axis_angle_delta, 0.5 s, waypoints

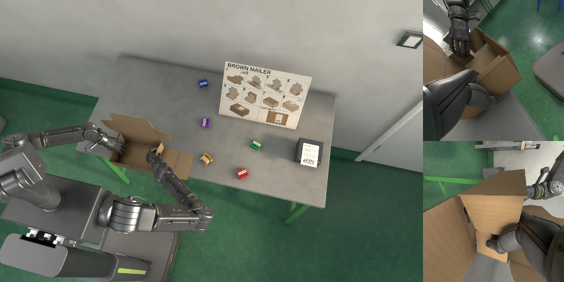R 447 -109 819, 77 -2 -64, 2 100 0, 0, tips 13 32 104, 18 44 105, 3 43 105, -10 41 102, -23 41 91. L 416 107 797, 0 11 -99, -1 99 11, 9, tips 13 -37 104, 17 -59 104, 3 -59 104, -11 -59 102, -25 -59 91. Base. Camera -37 -548 2237, 39 12 -91, 24 -97 -3

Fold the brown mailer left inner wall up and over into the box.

right position: 0.1 0.0 -0.1; rotation: 0.44 -0.39 -0.81 0.2; thumb: 0.2 1.2 -0.4; index: 0.0 -0.4 -0.2; middle: 0.1 -0.4 -0.2; ring: 0.0 -0.2 -0.1; little: 0.2 -0.2 -0.1
left position: -0.5 -0.4 0.4; rotation: -0.76 0.64 0.00 1.7; gripper: 5.7; thumb: 0.0 2.9 -0.1; index: 0.1 -2.0 0.1; middle: 0.0 -1.8 0.1; ring: 0.0 -1.7 0.0; little: 0.1 -1.5 0.1
base: 0.0 0.0 0.0
